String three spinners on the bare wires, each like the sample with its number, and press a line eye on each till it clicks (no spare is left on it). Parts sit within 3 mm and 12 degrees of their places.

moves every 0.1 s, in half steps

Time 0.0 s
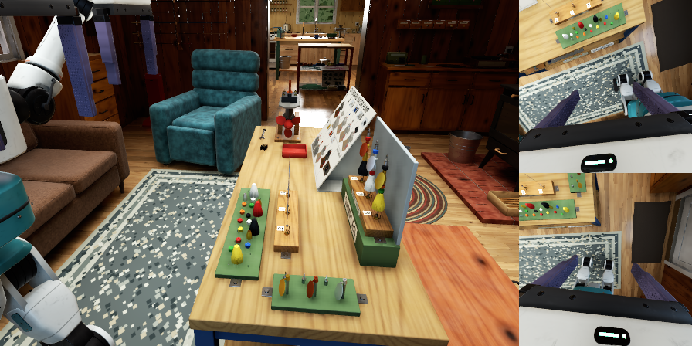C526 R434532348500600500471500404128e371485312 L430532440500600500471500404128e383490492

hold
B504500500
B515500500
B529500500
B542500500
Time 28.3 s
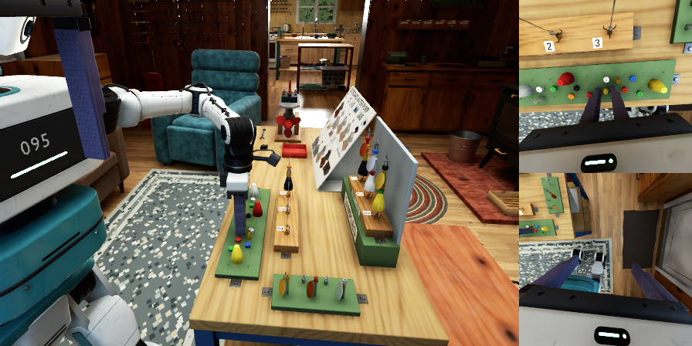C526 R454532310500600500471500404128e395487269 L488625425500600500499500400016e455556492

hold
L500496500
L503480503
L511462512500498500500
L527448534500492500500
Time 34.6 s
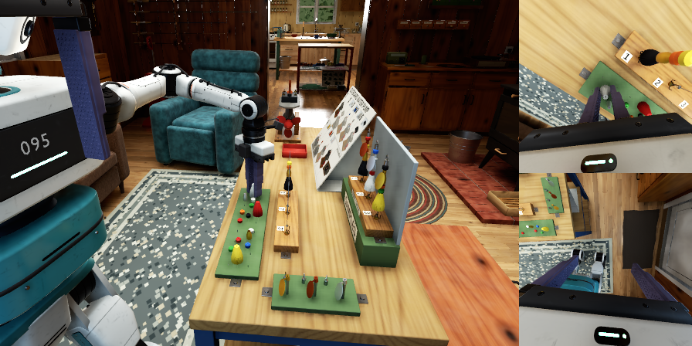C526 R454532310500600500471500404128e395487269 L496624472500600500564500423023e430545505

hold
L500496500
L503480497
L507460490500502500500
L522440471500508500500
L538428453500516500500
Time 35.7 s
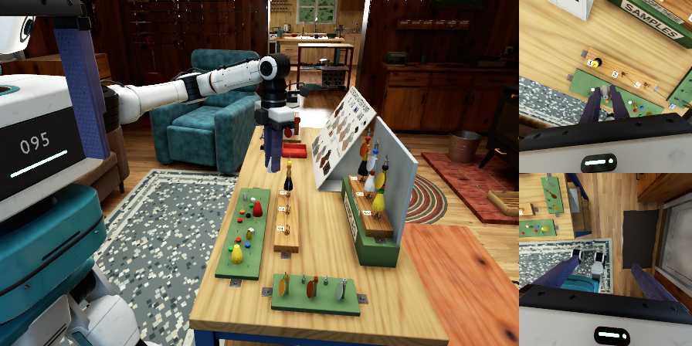C526 R454532310500600500471500404128e395487269 L511593454500600499545499411023e452548495

Re502502501 L545432445502520501500e571482447
L541456450503516499500e555474452
L531480462501512498500e533480469
L517494478e512490487
hold
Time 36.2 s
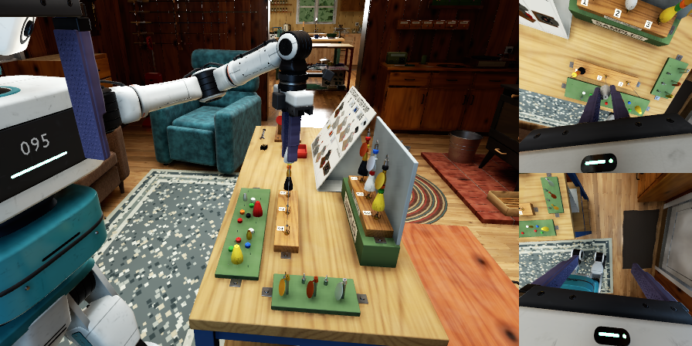C526 R454532309500600500471500404128e395487269 L520582442500600500533500406023e465543484

hold
hold
L500506500
L502510501
L502510501
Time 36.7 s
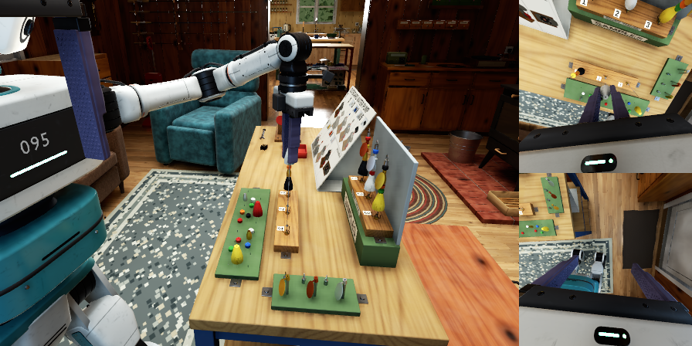C526 R454532310500600500471500404128e395487269 L520583442500600500533500406023e465544485

L500510500
L500510500
L500508500
hold
L500502500
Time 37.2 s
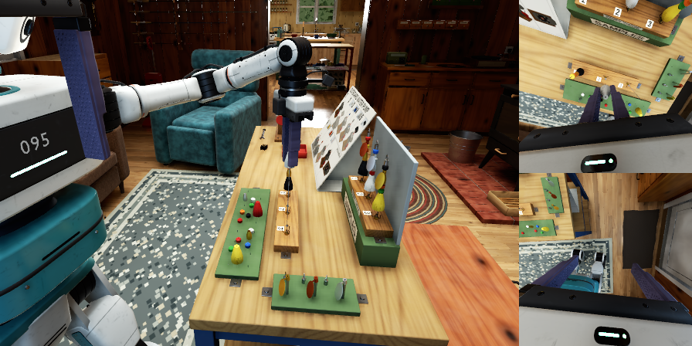C526 R454532310500600500471500404128e395487269 L520585442500600500534500406023e464544485

hold
hold
L500516500
L500534500
L500554500
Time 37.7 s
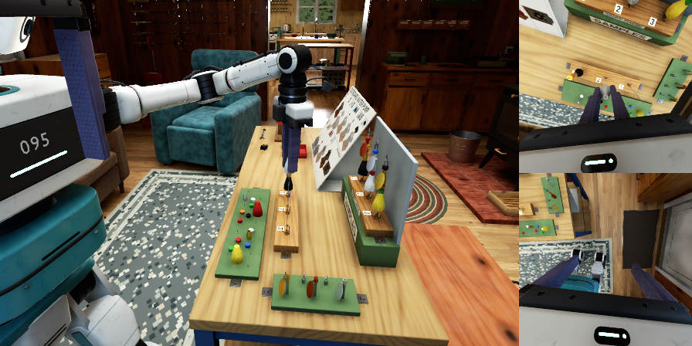C526 R454532310500600500471500404128e395487269 L520591442500600500533500406023e464546486

L500570500
L500576500
L500574500
L500564500
L500552500
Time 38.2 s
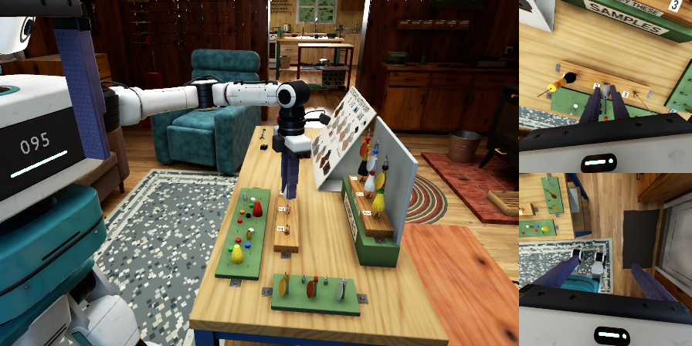C526 R454532310500600500471500404128e395487269 L520611442500600500534500406023e461552488

L500536500
L500524500500500500514
hold
hold
L500500500
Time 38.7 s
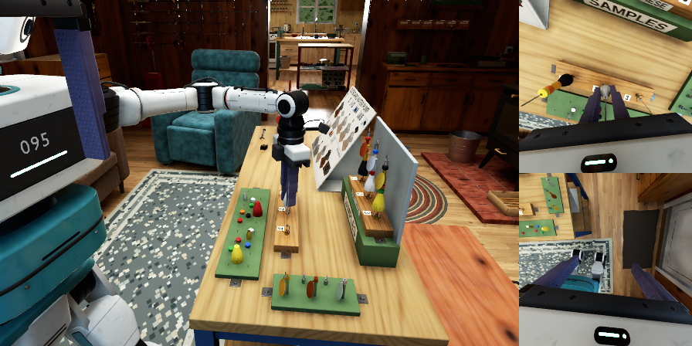C526 R454532310500600500471500404128e395487269 L520614442500600500534500406029e461553488

hold
hold
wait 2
L483496493500502500500
L462494482500506500500
L442492465500514500500
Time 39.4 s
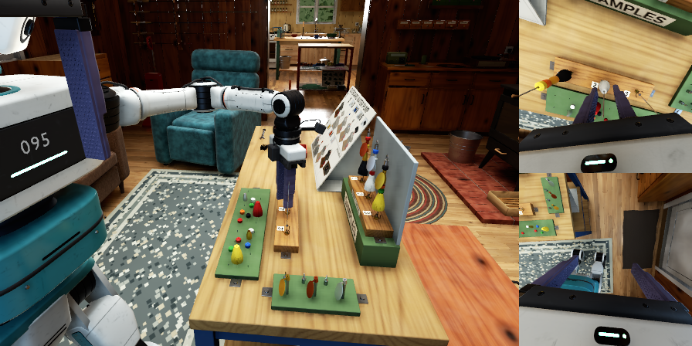C526 R454532310500600500471500404128e395487269 L516614440500600500531500405037e459552489

L428494448500520500485
L425498434500524500500e499492502
L427502426499526502500e511496493
L431506426499526502500
L435510429499524502500
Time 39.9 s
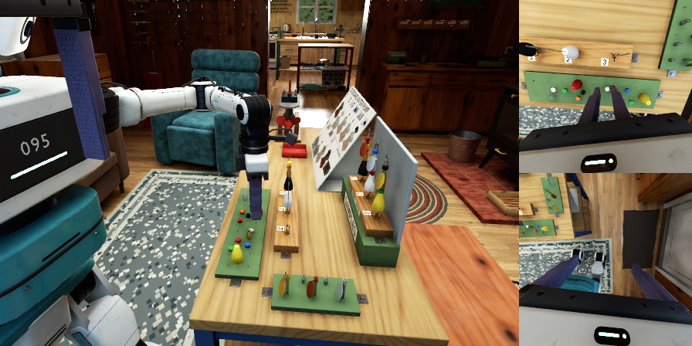C526 R454532309500600500471500404128e395487269 L496614423501600501509500400022e460552488

L448512446499518502500
L463510463499512502500
L481506481497506501500
hold
hold
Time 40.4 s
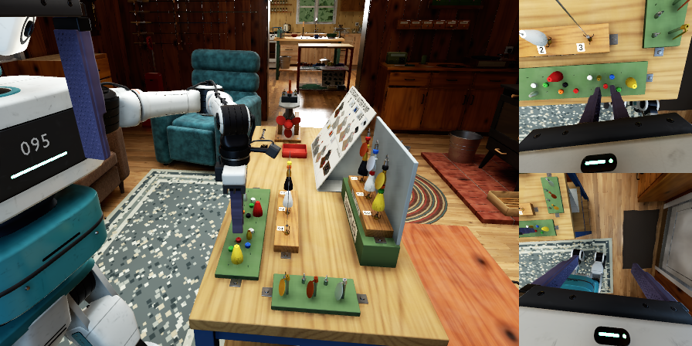C526 R454532310500600500471500404128e395487269 L488616414500600500499500400022e464554485

hold
L500512500
L500526500
L500536500
L500538500
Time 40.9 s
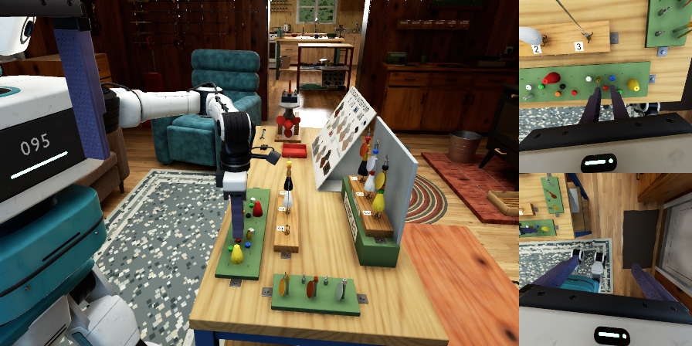C526 R454532310500600500471500404128e395487269 L488621414500600500500500400022e463556485

L500530500
L500518500
L500508500
hold
hold
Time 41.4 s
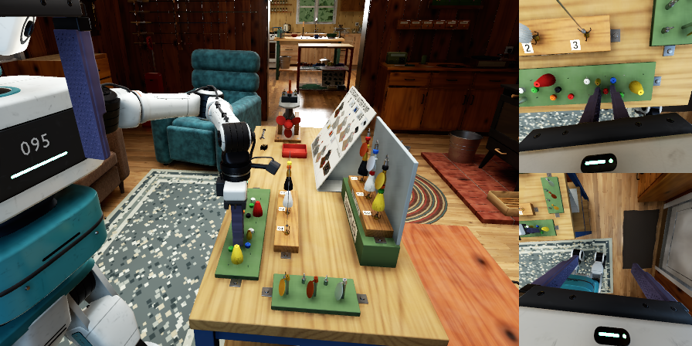C526 R454532310500600500471500404128e395487269 L488625414500600500500500400022e463557485

L500500500500502500478
hold
hold
hold
hold
hold
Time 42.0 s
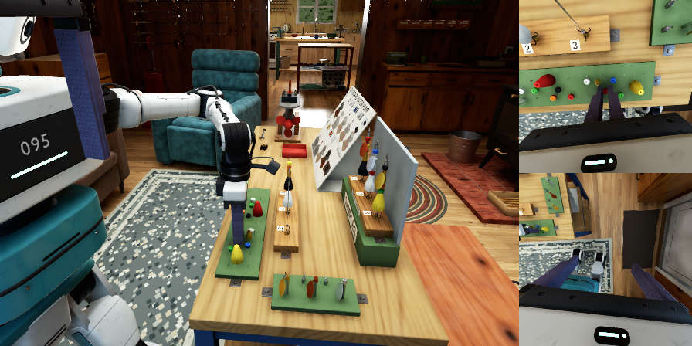C526 R454532310500600500471500404128e395487269 L488625414500600500499500400012e463557485

L502490501
L503474503
L515458513
L533444529
L547436542
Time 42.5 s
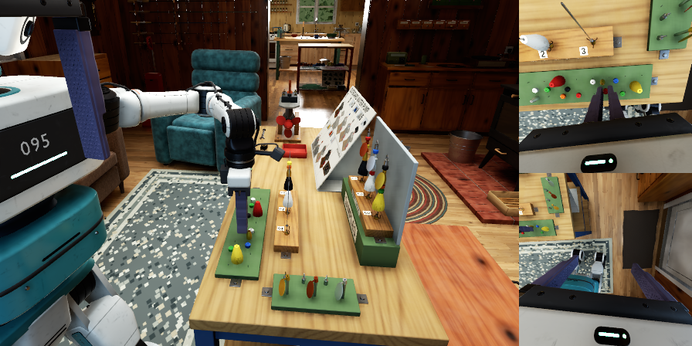C526 R454532309500600500471500404128e395487269 L491616417500600500499500400012e462554487

L551434546502502501500
L551432546
L549430543500502500500
L549428543500502500500
Re498500499 L549428543503502499500e508474494
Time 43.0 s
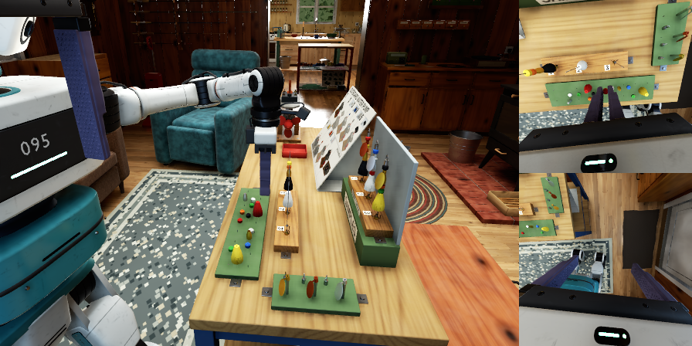C526 R454532310500600500471500404128e395487269 L505597430499600499497499400012e461549488

L551432544503502499500
L552440546
L549458543500502500500
L539480536
L526494523
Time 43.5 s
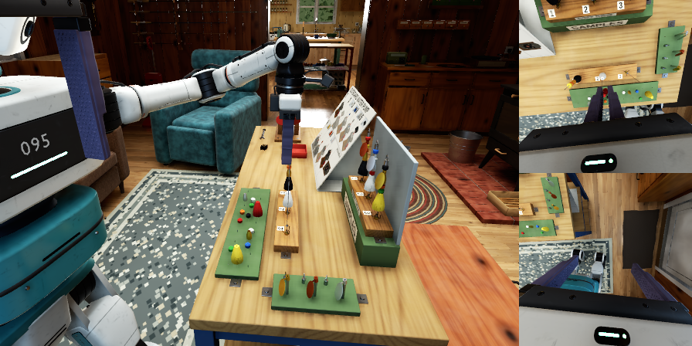C526 R454532310500600500471500404128e395487269 L518583441499600499495499400012e464544485

L512500510
hold
hold
hold
hold
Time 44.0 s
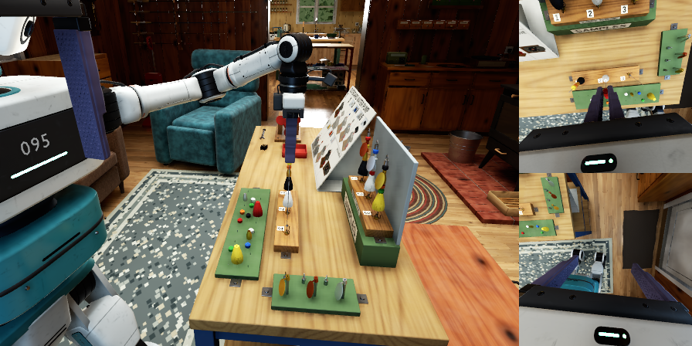C526 R454532310500600500471500404128e395487269 L520583442500600500495500400012e465544485

L501506498
L501510498
L500512500
L500514500
L500526500
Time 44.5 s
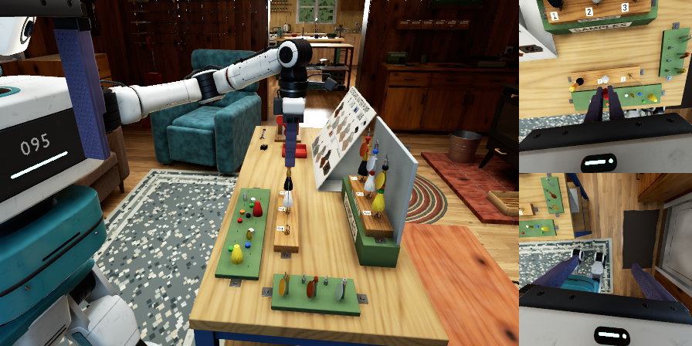C526 R454532310500600500471500404128e395487269 L520587442500600500495500400012e464545485

L500538500
L500552500
L500562500
L500558500
L500546500
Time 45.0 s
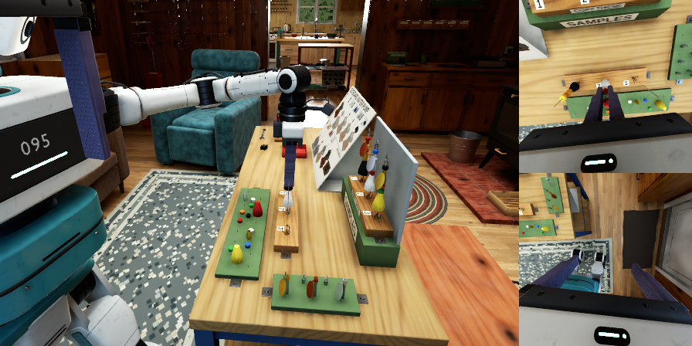C526 R454532310500600500471500404128e395487269 L520602442500600500495500400012e462550487

L500530500
L500520500501500498514
L500510500
hold
hold
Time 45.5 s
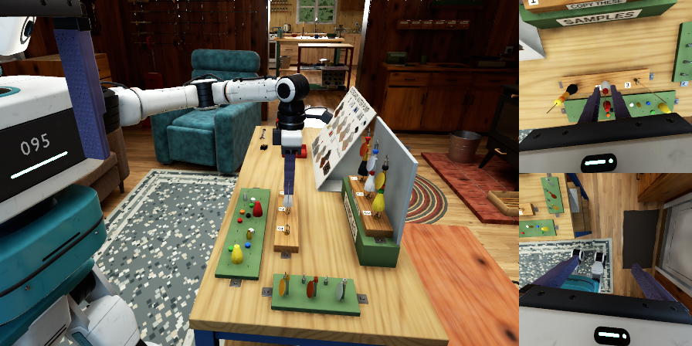C526 R454532310500600500471500404128e395487269 L520605442500600500495500400026e461551488

hold
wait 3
L482498503
L462496509500502500500
L442502524
L429510538499502502496
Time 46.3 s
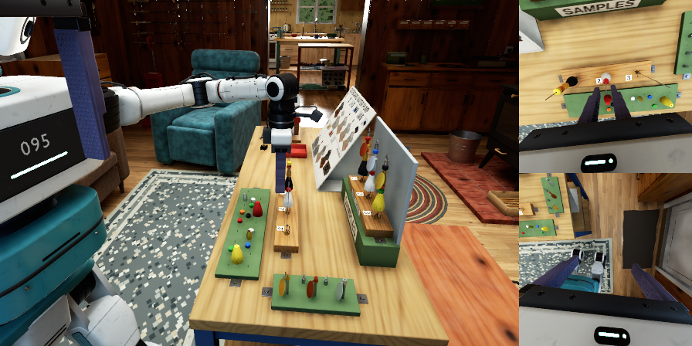C526 R454532309500600500471500404128e395487269 L512605445501600500494500400026e455550493

L429520553499504502500
L434528561
L438532564499504502500
L441532561
L454524546500502500500
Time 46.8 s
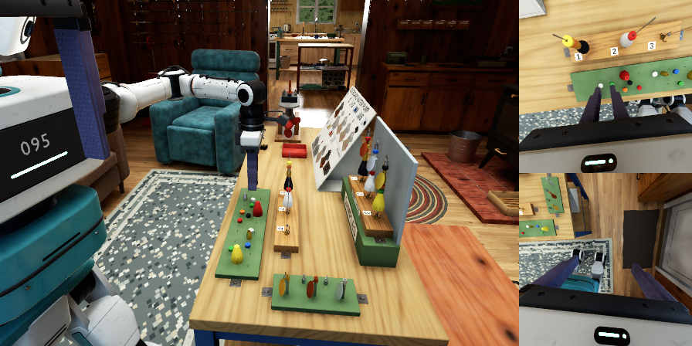C526 R454532310500600500471500404128e395487269 L493613462500600500491500400022e429545505

L467516530
L482508515
hold
hold
hold
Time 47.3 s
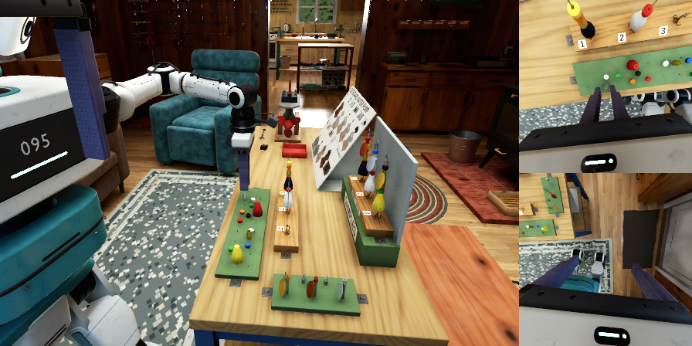C526 R454532310500600500471500404128e395487269 L490615465500600500491500400022e426544506

L502512501
L502526501
L500536500
L500536500
L500530500
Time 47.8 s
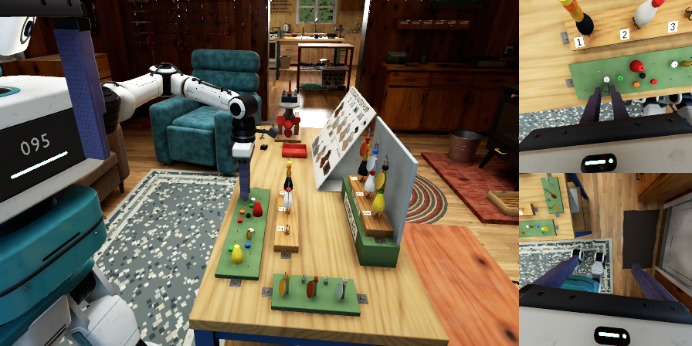C526 R454532310500600500471500404128e395487269 L490622465500600500491500400022e427544506

L500518500
L498508499
hold
L500500500
L500500500500500500478
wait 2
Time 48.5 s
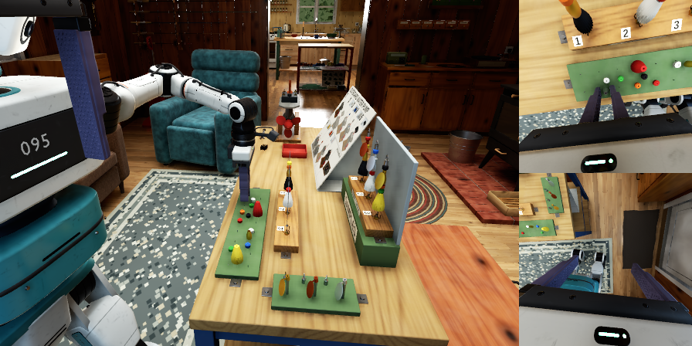C526 R454532310500600500471500404128e395487269 L490624465500600500491500400022e427544505

hold
hold
hold
L503496499
L505480497
L511460493
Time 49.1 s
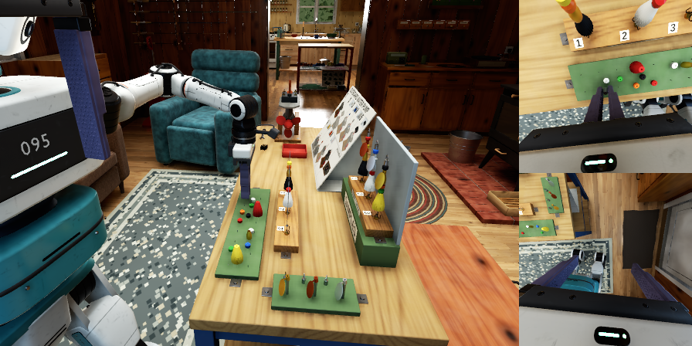C526 R454532310500600500471500404128e395487269 L490621465500600500491500400012e428544505

L528440478
L548428463
L558422458
L557418459e579510469
Re501498498 L553416460e575498463
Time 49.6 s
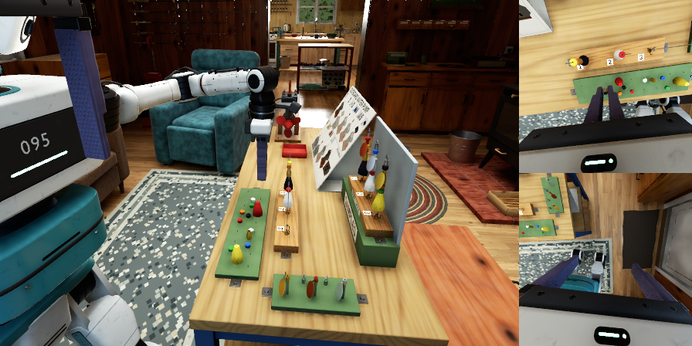C526 R454532310500600500471500404128e395487269 L504600454500600500491500400012e443548500

L553416460e576494459
Re500504500 L558420458e577488451
L558430456
L550456461
L539482470
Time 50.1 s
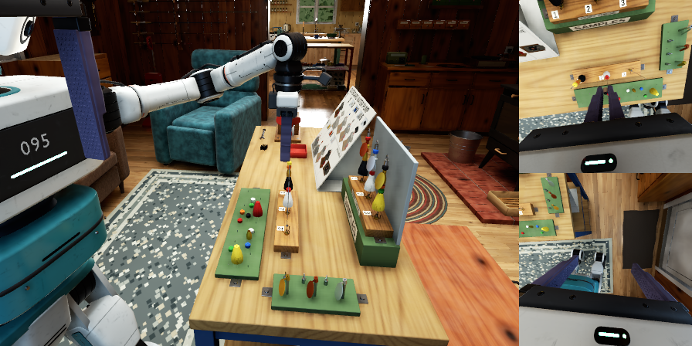C526 R454532309500600500471500404128e395487269 L518583443499600500491500400012e463545487

L522496484e516490484
hold
L502500501
hold
R500500500
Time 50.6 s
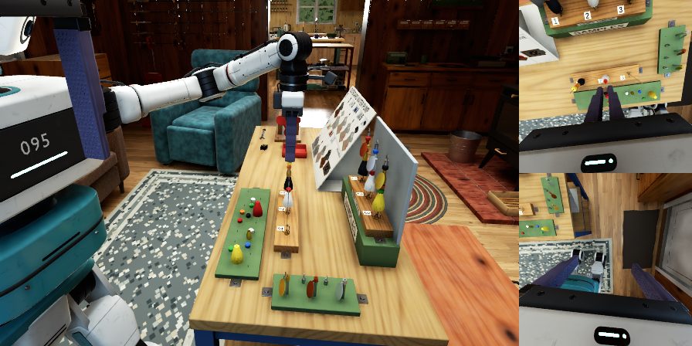C526 R454532310500600500471500404128e395487269 L520582442500600500491500400012e465543484

L500504500
L499510502
L499512502
L500516500
L500532500
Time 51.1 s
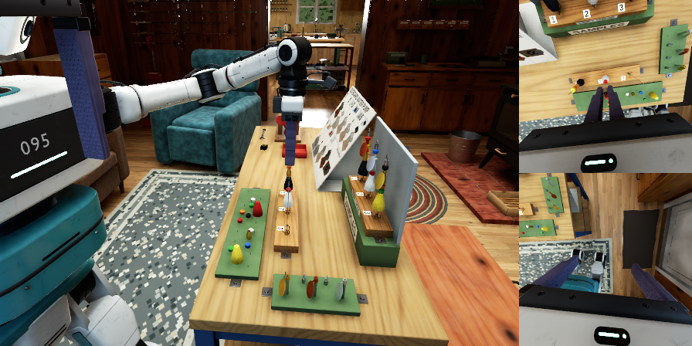C526 R454532310500600500471500404128e395487269 L520586442500600500491500400012e464544485

L500550500
L500560500
L500560500
L500546500
L500528500500500500514
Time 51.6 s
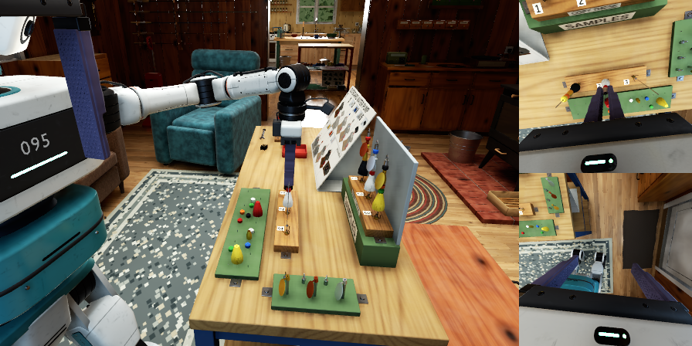C526 R454532310500600500471500404128e395487269 L520600442500600500491500400012e462549487

L500512500
hold
L500500500
hold
hold
L481498500500498500500
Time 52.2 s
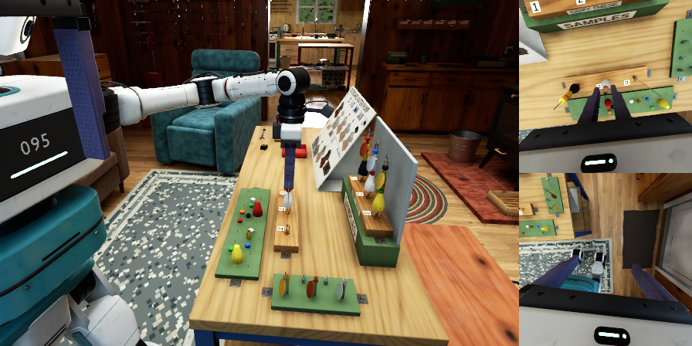C526 R454532310500600500471500404128e395487269 L520601442500600500491500400026e462549487

L461498498500492500500
L446508485500480500500
L441520473500470500496
L450532461499464502500
L458540453497464501500
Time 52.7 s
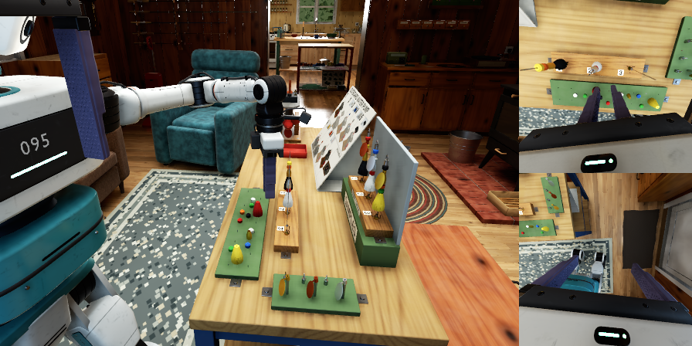C526 R454532310500600500471500404128e395487269 L506606435500600500516500401026e457550491

L462546448499466502500
L466542449500466500500
L469534459498470499500e509504492
L474524471497478501500
L484512484497488501500
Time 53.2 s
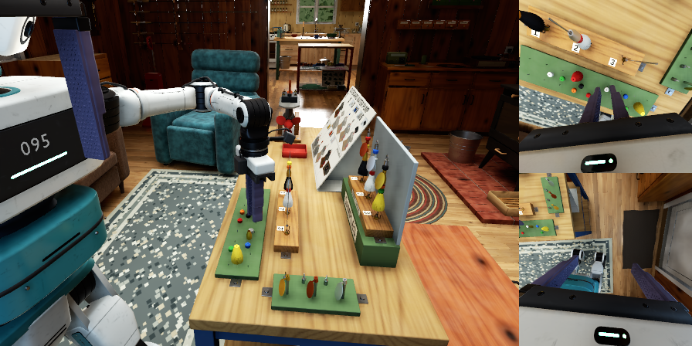C526 R454532310500600500471500404128e395487269 L497615425500600500541500409022e459552489

L496504494500496500500
L500500500
hold
L500502500
L500512500
L500526500
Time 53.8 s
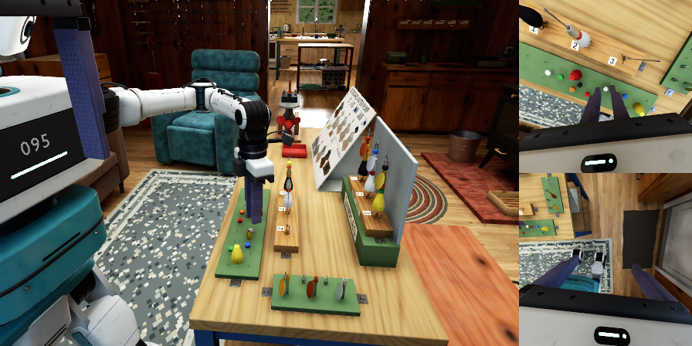C526 R454532310500600500471500404128e395487269 L497617424500600500541500409022e459553489

L499534502
L500536500
L500530500
L500520500
hold
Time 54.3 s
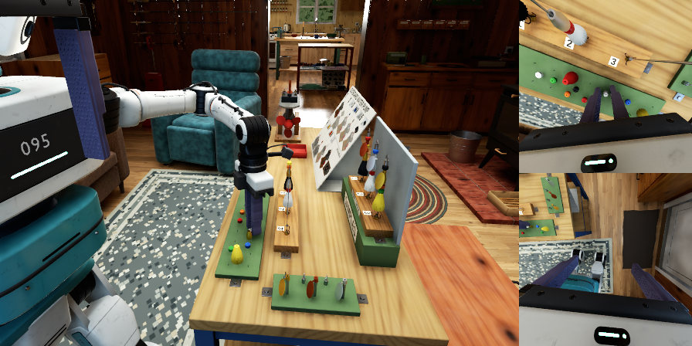C526 R454532310500600500471500404128e395487269 L497625424500600500541500409022e459555489

L500502500
L500500500500500500478
hold
L500500500
hold
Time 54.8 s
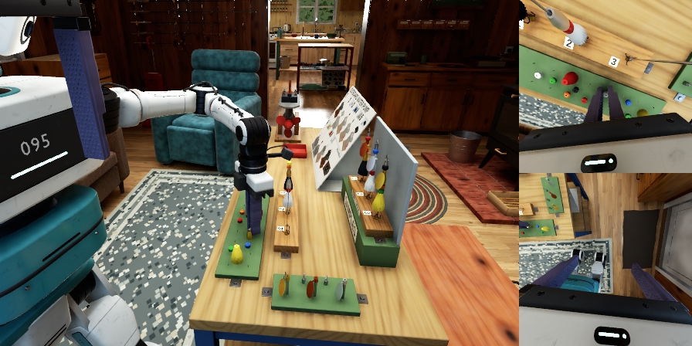C526 R454532310500600500471500404128e395487269 L497625424500600500541500409012e459555489

L500496500
L500478500
L504456501
L512432508500506500500
L524414518500514500500
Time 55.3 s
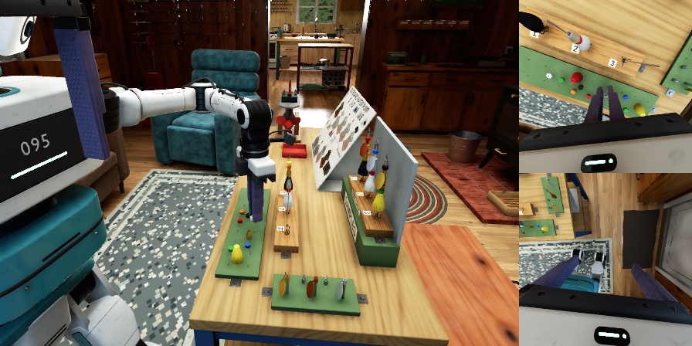C526 R454532310500600500471500404128e395487269 L500611426500600500537500407012e459552489

L536410526500518500500
L544412533499518502500
L551416537502518501500
Re501500498 L554422540502518501500e517474487
L558426542501518498500
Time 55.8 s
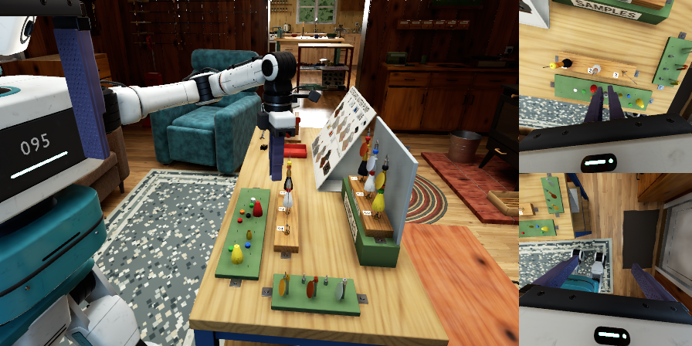C526 R454532310500600500471500404128e395487269 L512590436499600499521500402012e462547487

L558436542501516498500
L548464534503514499500
L536492526503510499500
L519502514
L506502506
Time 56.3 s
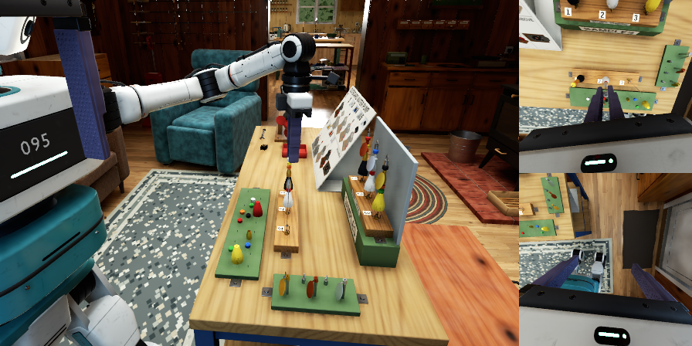C526 R454532310500600500471500404128e395487269 L522583442500600500512500401012e466544484

hold
hold
L501506498
L499510497
L498512499
L500516500
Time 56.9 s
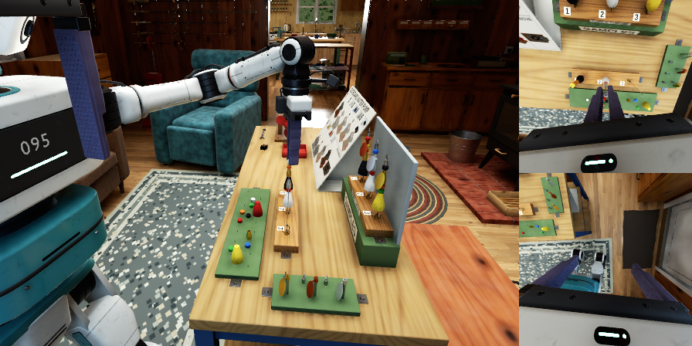C526 R454532310500600500471500404128e395487269 L522585442500600500512500401012e465545484

L500524500
L500532500
L500538500
L500536500
L500528500
